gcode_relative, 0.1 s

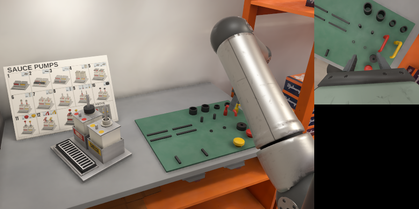R 598 -262 930, 23 15 -96, 52 -85 0, 60. Camera -176 382 1458, 81 -32 -48, -37 -93 -1

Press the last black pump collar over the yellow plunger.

G91 G1 X-3.6 Y-12.0 Z-14.0 A-0.2 B0.3 C-0.4 S59.6
